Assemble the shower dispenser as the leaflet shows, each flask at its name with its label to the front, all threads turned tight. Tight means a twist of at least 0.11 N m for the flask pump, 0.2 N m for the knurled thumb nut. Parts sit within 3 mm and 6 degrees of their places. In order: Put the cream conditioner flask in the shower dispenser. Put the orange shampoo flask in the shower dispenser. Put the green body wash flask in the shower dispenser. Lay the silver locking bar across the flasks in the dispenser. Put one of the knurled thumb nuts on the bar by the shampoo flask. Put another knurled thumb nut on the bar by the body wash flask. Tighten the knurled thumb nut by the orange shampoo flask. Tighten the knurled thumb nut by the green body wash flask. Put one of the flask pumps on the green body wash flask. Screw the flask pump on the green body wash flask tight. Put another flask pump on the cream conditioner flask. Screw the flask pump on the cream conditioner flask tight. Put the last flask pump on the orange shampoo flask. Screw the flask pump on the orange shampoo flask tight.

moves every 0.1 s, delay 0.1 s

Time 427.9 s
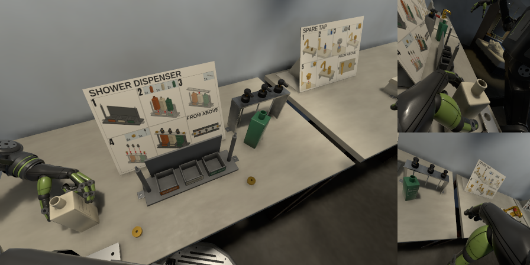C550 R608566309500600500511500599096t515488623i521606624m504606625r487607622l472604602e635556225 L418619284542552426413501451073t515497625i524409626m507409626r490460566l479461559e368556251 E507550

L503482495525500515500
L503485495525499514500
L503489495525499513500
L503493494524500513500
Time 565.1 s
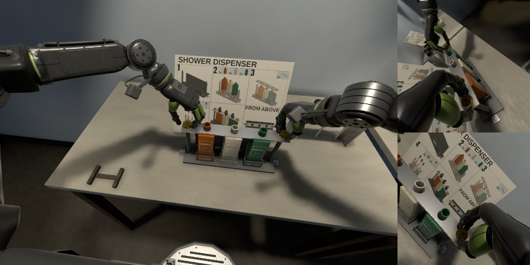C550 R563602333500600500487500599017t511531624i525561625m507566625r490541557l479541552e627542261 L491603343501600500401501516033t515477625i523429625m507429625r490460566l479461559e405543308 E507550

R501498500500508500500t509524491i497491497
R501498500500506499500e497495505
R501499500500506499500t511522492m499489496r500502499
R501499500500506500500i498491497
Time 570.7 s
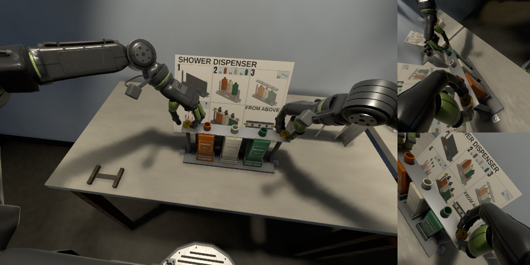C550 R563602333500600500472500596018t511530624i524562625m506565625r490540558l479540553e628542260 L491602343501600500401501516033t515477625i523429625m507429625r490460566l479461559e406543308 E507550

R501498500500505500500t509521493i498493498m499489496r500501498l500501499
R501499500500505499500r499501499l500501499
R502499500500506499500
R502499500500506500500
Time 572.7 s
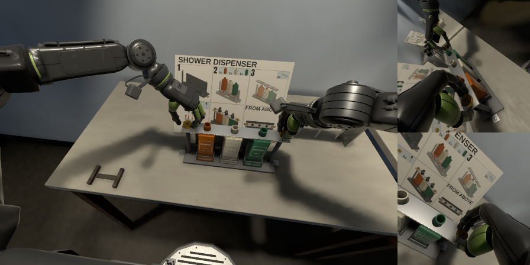C550 R563602333500600500514500599017t517531624i524561624m506565625r490543556l478542551e624539267 L491603342501600500401501516033t515477625i523429625m507429625r490460566l479461559e406543308 E507550

hold
R501499499500500500500t502520493i498494498
hold
R501499499
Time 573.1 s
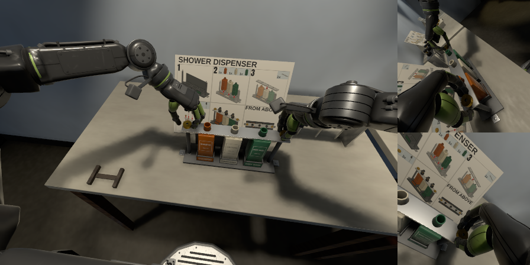C550 R563602333500600500514500599016t517531624i523561624m506565625r490543556l478542551e624539267 L491603342501600500401501516033t515477625i523429625m507429625r490460566l479461559e406543308 E507550

hold
Rt501512496i499496499m500493497
R503499499500499500500t500502500i500499500m500499500
R503499499500498500500t500498500i500502500m500502500
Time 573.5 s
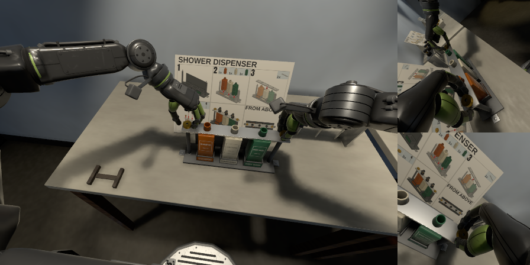C550 R563602333500600500514500599017t517531624i523561625m506566625r490543556l478542551e624539267 L491603342501600500401501516033t515477625i523429625m507429625r490460566l479461559e405543308 E507550

Rt500497500i500504500m500504500
R502499499500499499500t500493500i500507500m500507500r500499501l500499501
R501499499500498499500t498493499i500508500m500504500r500499502l500500503
Rm500501500r500498506l500499503
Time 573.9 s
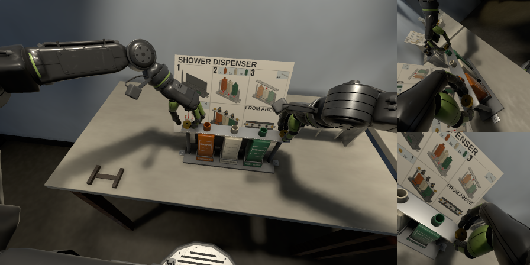C550 R563602333501600501512499599029t517525625i523567625m506571625r490542557l478541552e624539266 L491603342501600500401501516033t515477625i523429625m507429625r490460566l479461559e405543308 E507550

Rt499499500i500502500r500499504l501497504
Rr500499507l501498505
hold
Rr500499503l500501503
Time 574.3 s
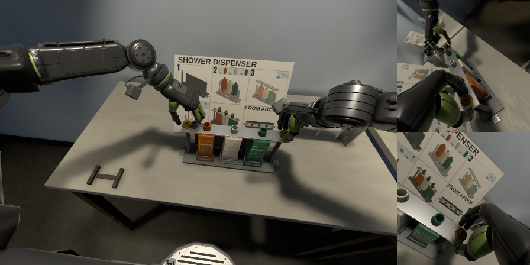C550 R563602333501600500511499599033t516522624i523571625m506571625r490541564l479539557e624540266 L491603342501600500401501516033t515477625i523429625m507429625r490460566l479461559e405543308 E507550

Rt499501500m500499500r500500501l500500502
R500499499500498500500r500500501
R500499499500497500500
R500499499500496500500
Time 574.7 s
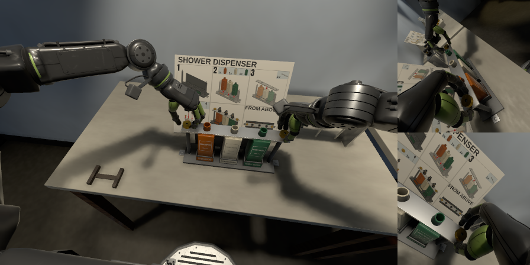C550 R563602333501600500509500600032t515523624i523571625m506570625r490540566l478539560e624540266 L491603342501600500401501516033t515477625i523429625m507429625r490460566l479461559e405543308 E507550

R499499499500494500500
R499499498500490501500
R500499498500483501500
R501499499500474500500
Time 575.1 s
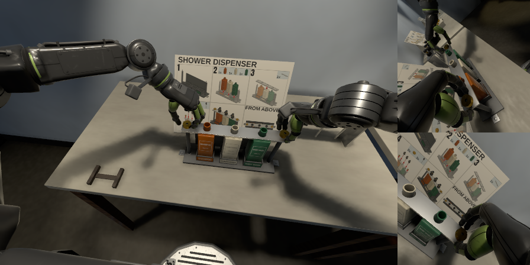C550 R563602333500600500496500600032t515524624i523571625m506570625r490540566l478539560e626541264 L491603342501600500401501516033t515477625i523429625m507429625r490460566l479461559e405543307 E507550

R501500499499468500500
R500500498499467500500
R500499499501472500500e502501495
R499498500501484501500
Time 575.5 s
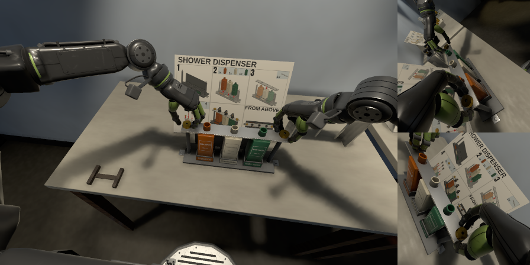C550 R563602332500600499452501588032t515524624i523571625m506570625r490540566l478539560e628543258 L491603342501600500401501516033t515477625i523429625m507429625r490460566l479461559e405543308 E507550

hold
hold
Rt500504500i500498500m500496500
Rt500505500i500490500m500495500
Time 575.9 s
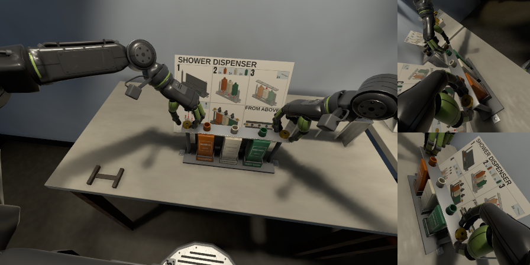C550 R563602333500600500445500583031t515524624i523570625m506570625r490540566l478539560e629543258 L491603342501600500401501516033t515477625i523429625m507429625r490460566l479461559e405543308 E507550

R500498499t500505500m500495500
Rt500505500i500496500m500495500
R500499499500500499500t500500499i500501500m500495500
R500499498t501509497i499495498m500496498r500500499l500500499
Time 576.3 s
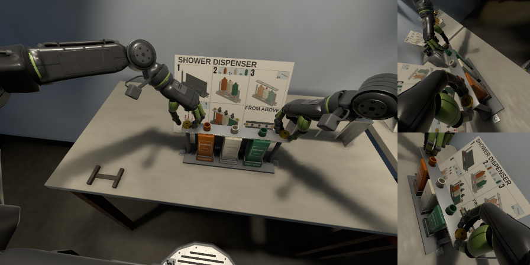C550 R564602333500600500445500583021t515528625i524564626m506565626r490540566l478539560e629543258 L491603342501600500401501516033t515477625i523429625m507429625r490460566l479461559e405543307 E507550

Rt502518494i498489497m500493496r500500497l501500497
Rt502522493i498487496m500490495
Rt502520494r500500497l501501497
Rr500500497l501501497
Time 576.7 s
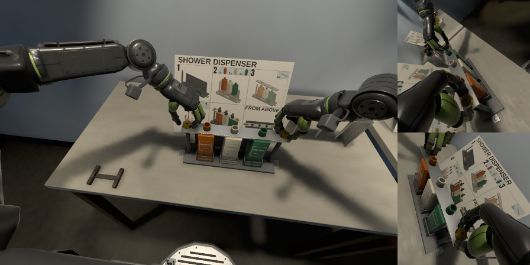C550 R564602332500600500445500583018t515530624i524564625m506564625r490540563l479539557e629543258 L491603342501600500401501516033t515477625i523429625m507429625r490460566l479461559e405543307 E507550

Rr500500497
R500498499500501500500t502518494i498489497r500500497l500500498
R500498499500502500500m500491496r500500497l500500498
R500499499500503500500t502517495l500500498
